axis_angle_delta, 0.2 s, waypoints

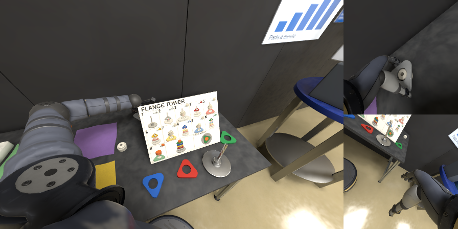R 283 -487 201, -1 0 -100, 77 64 0, 96, tips 15 -12 123, 21 106 124, 4 106 125, -13 107 122, -28 104 102. L 531 530 39, -1 0 -100, -65 -76 1, 88, tips 15 4 125, 23 -98 126, 6 -98 125, -10 -41 57, -22 -41 52. Base. Head 30 42. Camera 123 43 586, 64 37 -67, 50 -87 0

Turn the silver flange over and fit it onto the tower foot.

right position: -0.1 -0.1 0.0; rotation: 0.03 -0.12 -0.99 0.5; thumb: 0.0 0.0 0.0; index: 0.0 0.0 0.0; middle: 0.0 0.0 0.0; ring: 0.0 0.0 0.0; little: 0.0 0.0 0.0
left position: 0.0 0.0 1.7; rotation: 0.17 -0.62 -0.77 1.1; gripper: 7.4; thumb: 0.0 -3.1 0.2; index: 0.0 1.6 0.2; middle: 0.0 1.5 0.0; ring: -0.1 0.0 0.0; little: 0.1 0.1 0.1
base: 0.0 0.0 0.0
head: -0.4 -0.1
